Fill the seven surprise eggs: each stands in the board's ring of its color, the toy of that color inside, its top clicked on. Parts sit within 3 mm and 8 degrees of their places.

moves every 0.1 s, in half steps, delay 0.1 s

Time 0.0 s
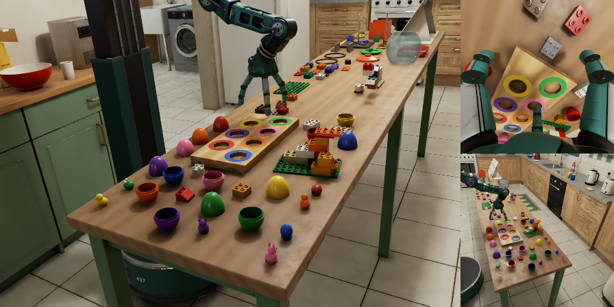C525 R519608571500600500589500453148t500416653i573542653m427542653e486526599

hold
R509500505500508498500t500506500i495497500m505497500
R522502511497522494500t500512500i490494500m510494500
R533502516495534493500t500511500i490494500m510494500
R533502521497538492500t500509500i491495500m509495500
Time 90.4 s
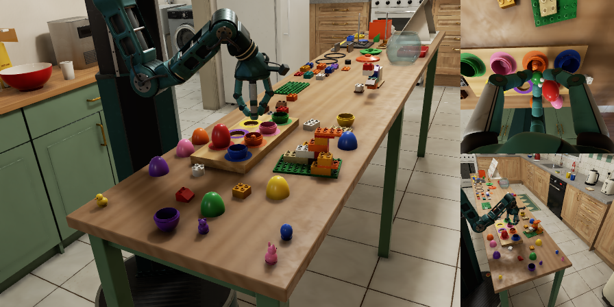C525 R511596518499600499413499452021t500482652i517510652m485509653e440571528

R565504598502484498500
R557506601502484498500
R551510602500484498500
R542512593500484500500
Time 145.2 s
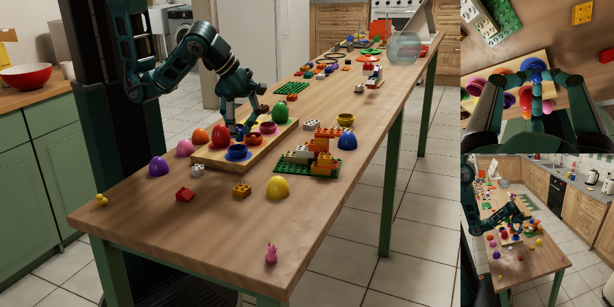C525 R497599496500600499403500477017t500482652i515509652m487507652e434574527

R495500523
hold
Rt500503498i497497499m503498499
hold
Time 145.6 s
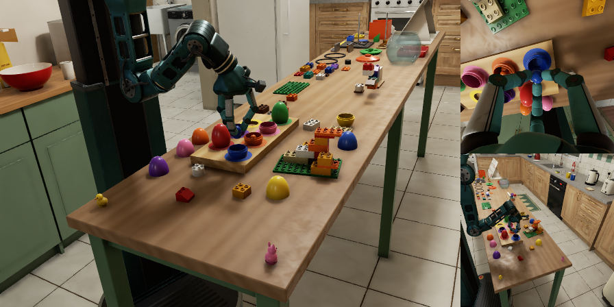C525 R496600499500600500404500473017t500482652i515509652m487507652e433574528

R500504500
R498520500
R496536503
R496544503
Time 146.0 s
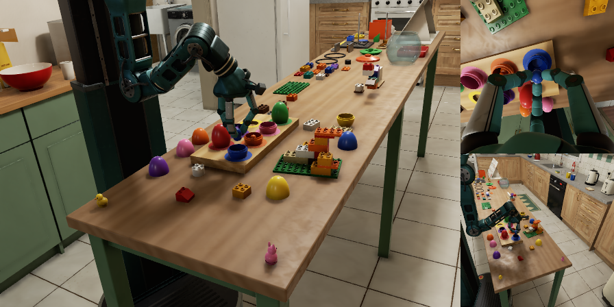C525 R496603499500600500404500474017t500482651i515509653m487508653e431574530

R498542502
R500532500
R500520500
hold
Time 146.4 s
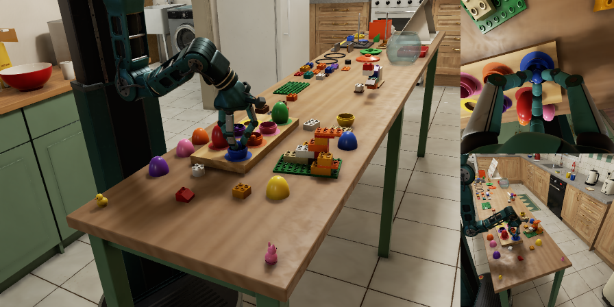C525 R495610499500600500404500473017t500482651i515509653m487508653e429574531

R500502500
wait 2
Rt500501500i498498499m502499499
Rt500499500i499500500m501500500
Ri501501500m499501500
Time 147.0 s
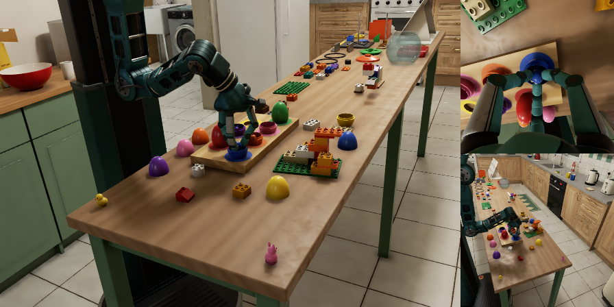C525 R495610499500600500404500474018t500482652i515509653m487508653e428574532

Rt500498500i502501500m498501500
Rt500499500
Rm498501500
R500490500t500501500m497502500
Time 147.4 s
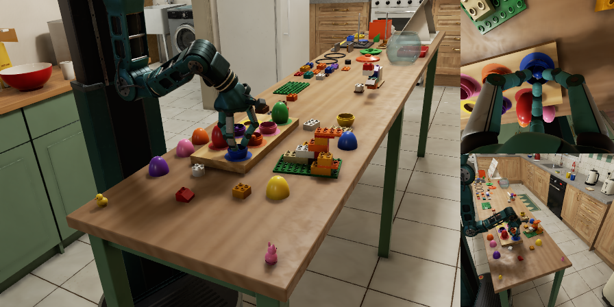C525 R495610499500600500404500474021t500480652i517510653m486508653e428574532

R500472500
R500468500
Rt500500501
Rt500499501
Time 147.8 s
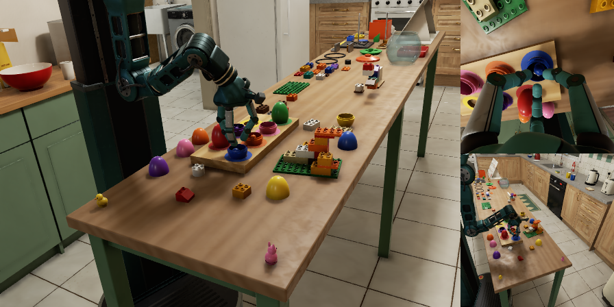C525 R495606499500600500404500474023t500481652i517510653m483510653e430574531

hold
hold
R503500490t500495500i504502500m496502500
R505504479t500493500i506504500m494504500
R506512475
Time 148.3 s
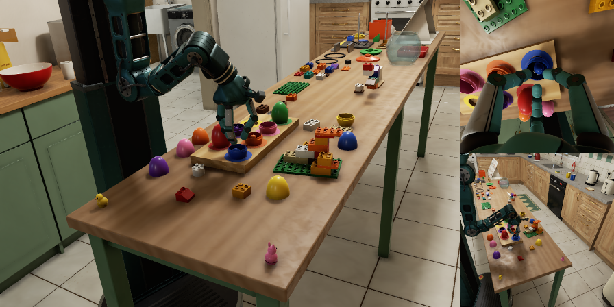C525 R496606498500600500404500473028t500478653i519511653m481511653e431574530

R506518475
R505516481
R503512490t500499500
R501512496
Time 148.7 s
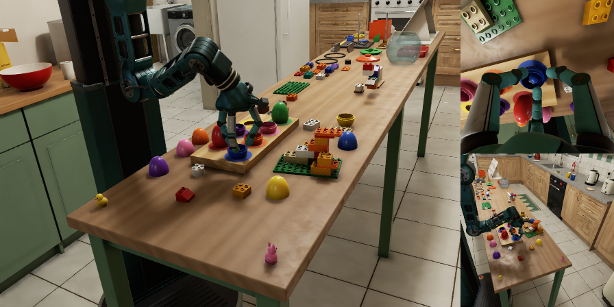C525 R497609493500600500404500474037t500473653i523513653m477514653e433574529

R500512498
R500510500
R500506502
R502502502
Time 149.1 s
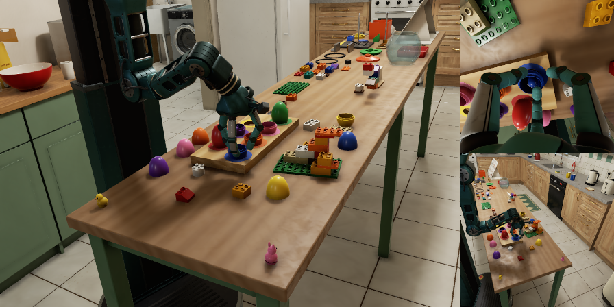C525 R497611493500600500404500474038t500473653i523514653m476514653e432574529

R504500501
R506500501
R506500501
R504500501
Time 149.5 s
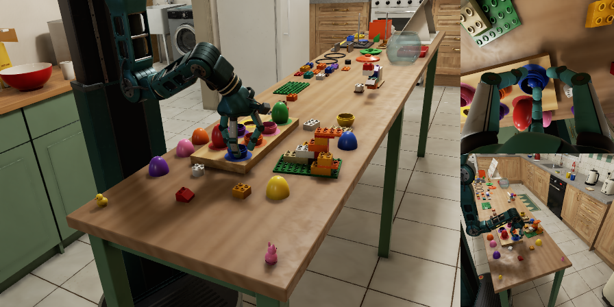C525 R498611493500600500404500473038t500473653i523514653m476514653e433574529

hold
R500494500
R500488500
R500482500
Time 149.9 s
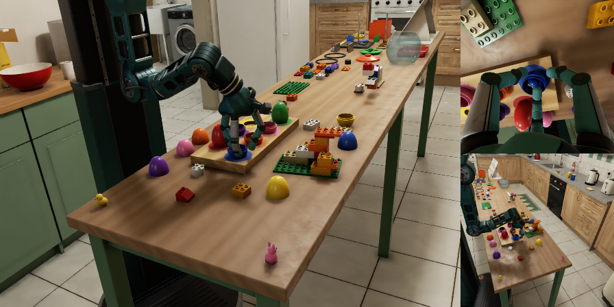C525 R498611493500600500404500474038t500473653i523514653m476514653e433574528

R500482500
R500480498
R500480498
R500488500
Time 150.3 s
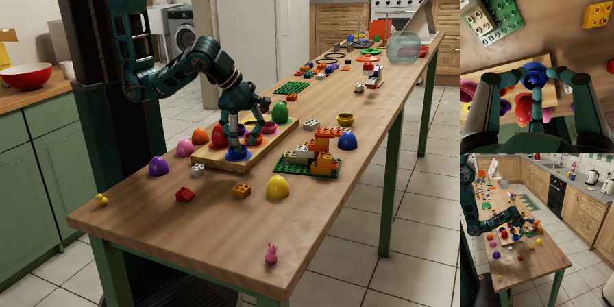C525 R498607493500600500404500474038t500473653i523514653m476514653e434574527

hold
hold
hold
R515488506500496500500t500495500i504503500m496502500
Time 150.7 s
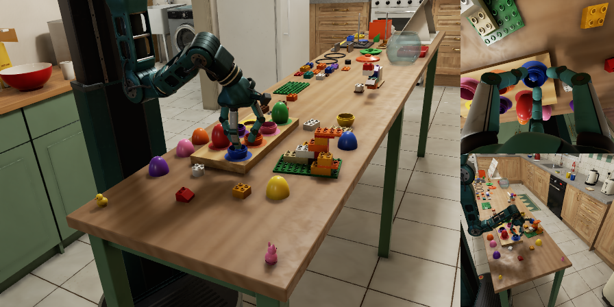C525 R498606493500600500404500474038t500473653i523514653m476514653e434574527

R534474511500492500500t500490500i509505500m491505500
R557460516500488500500t500485500i513508500m487508500
R573454518502486500500t500485500i514508500m486508500
R590452523502486500500
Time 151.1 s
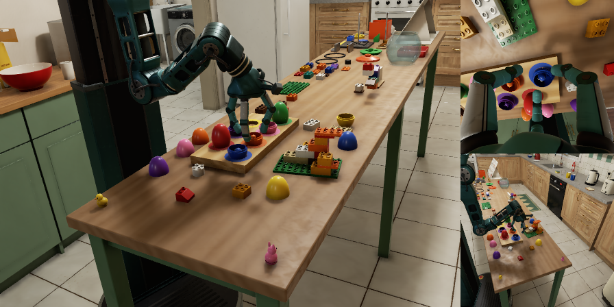C525 R509598496500600500406500466066t500458653i535520653m465520653e444574521

R599456528500486500500
R604464532500488500500
R608476531500490498500
R610488531502492498500
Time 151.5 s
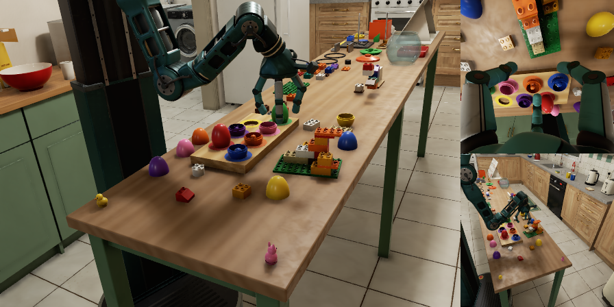C525 R530591502499600500409499458077t500453653i540523653m460523653e463569515

R611496530502494498500
R612502532500496498500
R610510531500496498500
R603526530
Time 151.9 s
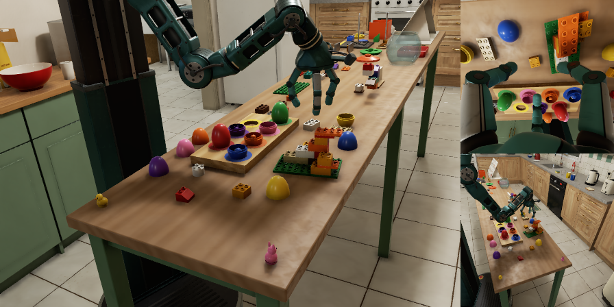C525 R553591509499600500411499455077t500453653i541523653m460523653e480562515

R595546525
R574562520
R552566513
R533558507
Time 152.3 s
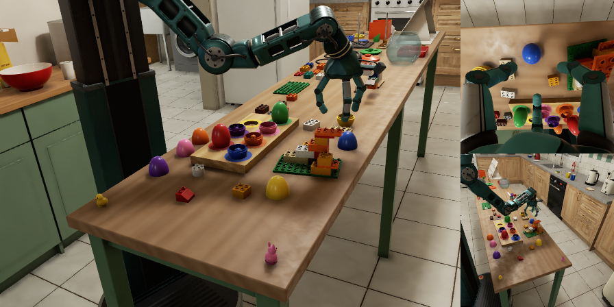C525 R568601514499600500411499454077t500453653i541523653m460523653e488556517

R521544505
R510526501
hold
R500500498
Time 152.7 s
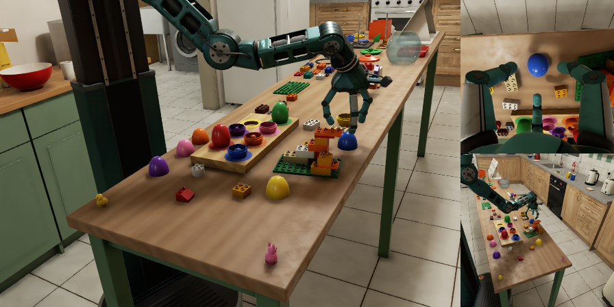C525 R572608515500600500411500454077t500453653i541523653m460523653e491553517

hold
R498504500t500503500i497499500m503498500
R498522498t500505500i496497500m505497500
R498544498t500505500i495497500
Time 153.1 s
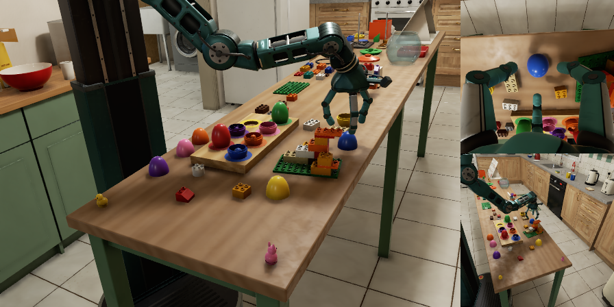C525 R572610515500600500411500454073t500456653i539522653m462522653e491554517

R500554498t500506500i495497500m505497500
R500550500t500506500i495497500m505497500
R500536500t500506500i495497500m505497500
R500524500t500506500i495497500m505497500
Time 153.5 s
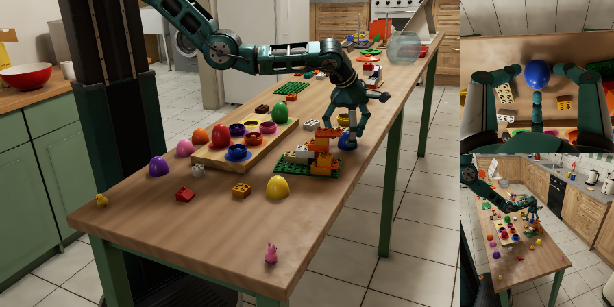C525 R572620514500600500411500454059t500463653i533519653m467519653e491553517

R500512500t500506500i495497500m505497500
Rt500506500i495497500m505497500
Rt500506500i495497500m505497500
Rt500501500i498499500m505497500
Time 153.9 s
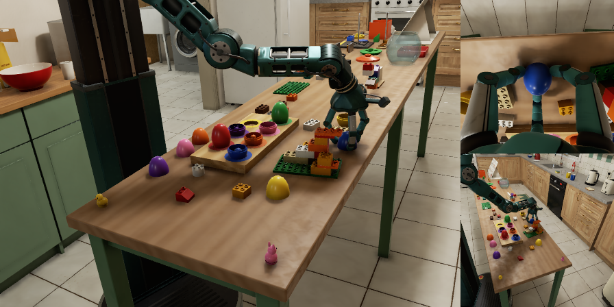C525 R572621514500600500411500454047t500469653i528516653m473516653e492553517

Rt500508497i490494496m510494496
Rt500516494i480488491m519489491
Rt500522490i473484485m526485485
R500496500
R496480499i474485487m525486487
R486458498t500520492
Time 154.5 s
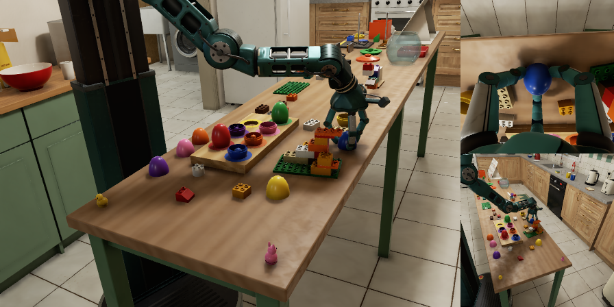C525 R572621514500600500411500454043t500471652i527515652m475515652e491553517

R467438493
R448426489
R431420486
R419420481
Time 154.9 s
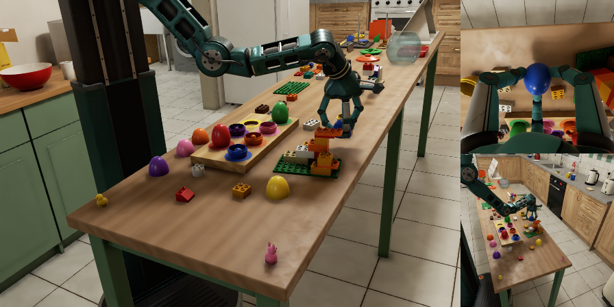C525 R564608513501600500411501454043t500471652i527515652m475515652e482560517

R408432479
R400444478
R392464477
R385480476
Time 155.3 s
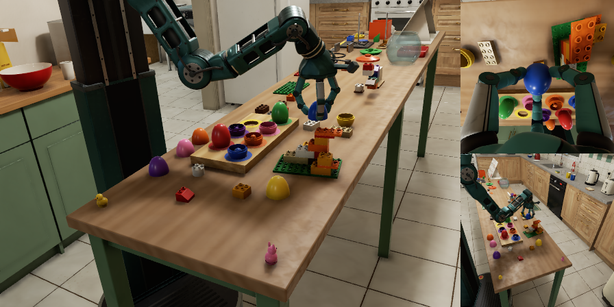C525 R548595509501600500411501454043t500471652i527515652m475515652e473565516

R383494474501502504500
R383502474500504502500
R383508474500506502500
R385512476500508502500
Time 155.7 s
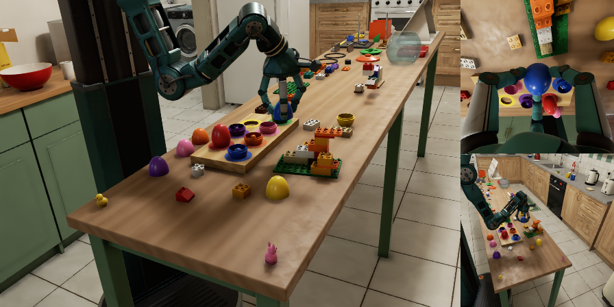C525 R521593504501600500410501456043t500471652i527515652m475515652e452572518

R396514479500512502500
R411516483500512502500
R431512486500512502500
R452510489498510502500
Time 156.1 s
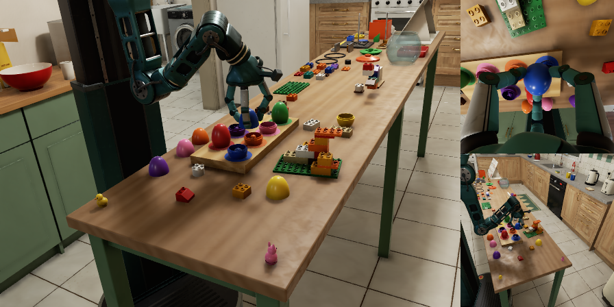C525 R502595500501600501407501462043t500471652i527515652m475515652e440574523

R475506494
hold
hold
hold
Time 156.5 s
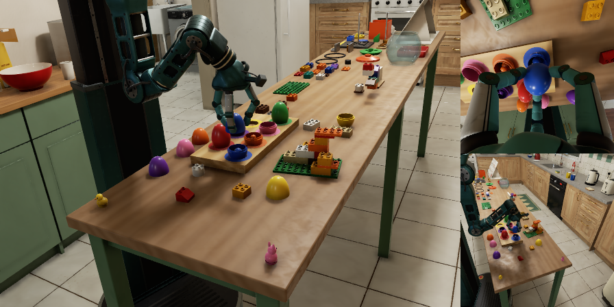C525 R496597498500600500406500467043t500471652i527515652m475515652e435574527

R499520504497500494500
R495542507494500489500
R491552507494500485500
R491548505491500483500
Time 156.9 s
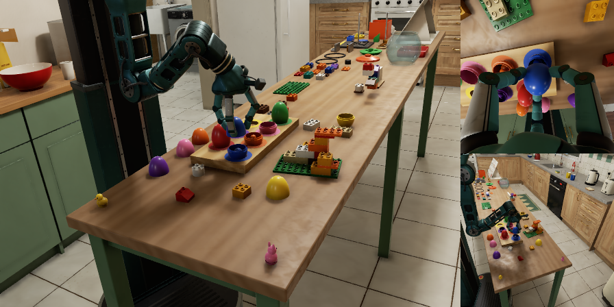C525 R496601499504600498406503466043t500471652i527515652m475515652e430574530

R494536503494500487500
R498524500
R506512497
R510506497503500504500
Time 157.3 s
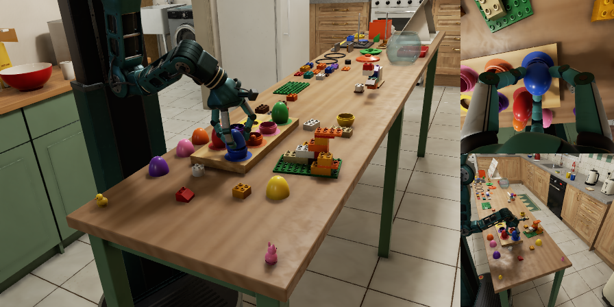C525 R494608499513599494406510466043t500471652i527515652m474515652e423573537

R509504495506500515500
R508506497511500523500
R504510497509500519500
R500514500
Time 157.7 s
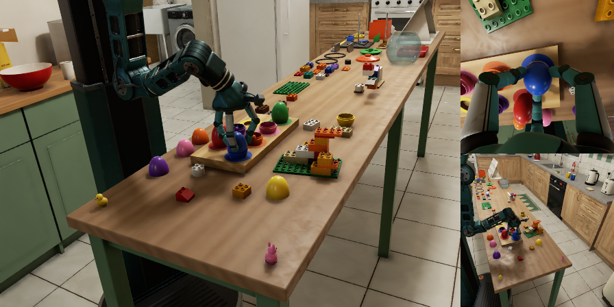C525 R496610499504600499406503466043t500471652i527515652m474515652e428574532

R496518501
R496524501
R496526501
R498528500
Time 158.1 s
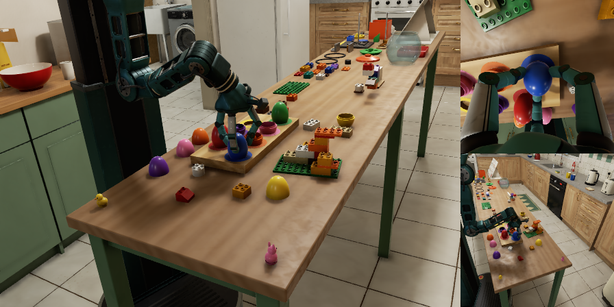C525 R496611499501600500406501466044t500471652i527515652m474515652e429574531

hold
hold
R496516501
R496504501
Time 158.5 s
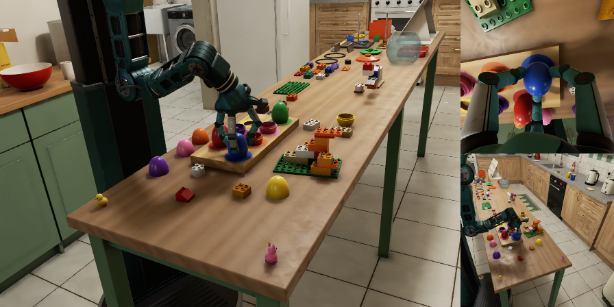C525 R496611499501600500406501466044t500471652i527515652m474515651e429574531

R498492500
R498482500
R498480500
R498484502
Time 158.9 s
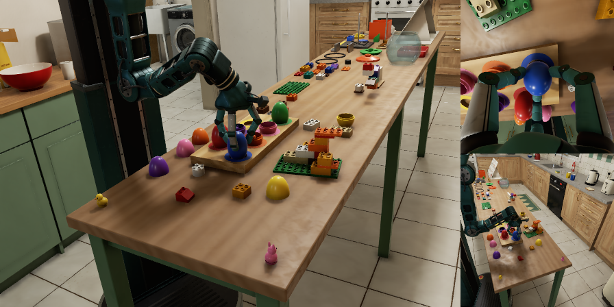C525 R496608499500600500406500466044t500471652i527515652m474515652e430574530

hold
hold
hold
hold
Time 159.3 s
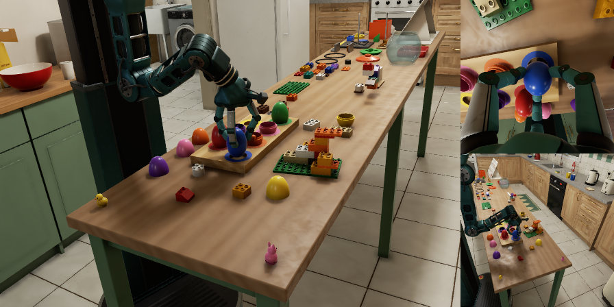C525 R496607499500600500406500467044t500471652i527515652m474515652e431574530

R500508500
R500516500
R500518500
R500514500
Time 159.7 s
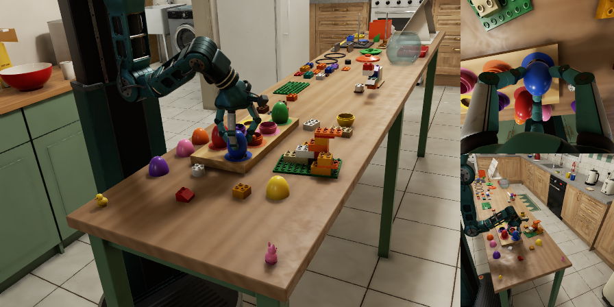C525 R496610499500600500406500466044t500471652i527515652m474515652e430574530

R500508500
hold
hold
Rt500511496i486492495m513492495
Rt500501500i499500500m501500500
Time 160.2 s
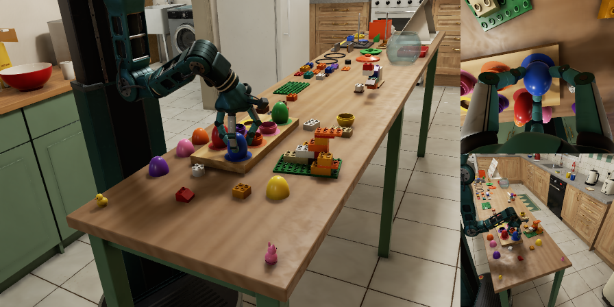C525 R496610499500600500406500466045t500470652i527516652m474515652e430574531

Rt500499500i501500500m499500500
Rt500499500i501501500m499501500
Rt500498500i501501500m499501500
Rt500498500i502501500m498501500
Rt500491500i507504500m493504500
hold
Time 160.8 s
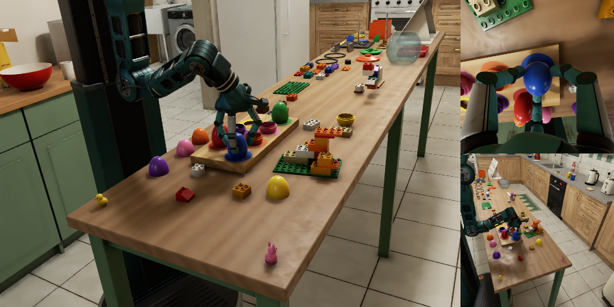C525 R496611499500600500406500466051t500467652i530517652m471517652e430574531

Rt500494500i504502500
hold
hold
hold
R508482503500498500500t500494500i505503500m495503500
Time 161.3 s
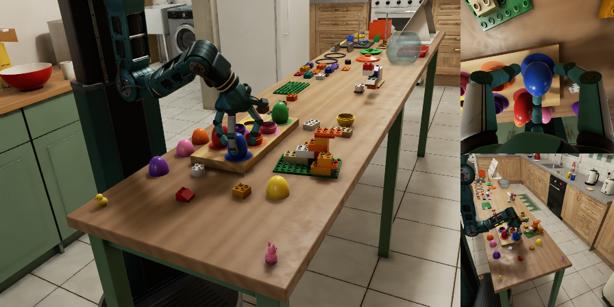C525 R496611499500600500406500466064t500460652i535520652m465520652e430574531

R522466509500494500500t500493500i506504500m494504500
R550466521500486500500
R576478534500480500500t500497500
R595490543500478500500
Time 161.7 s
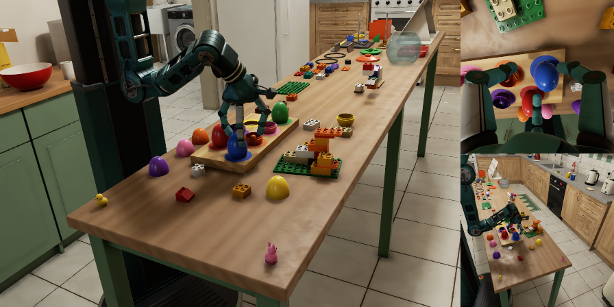C525 R505605503500600500409500458078t500453652i541523652m459523652e437574525

R604496550500480500500
R607498553502484500500
R605498556502486498500
R603498558502490498500
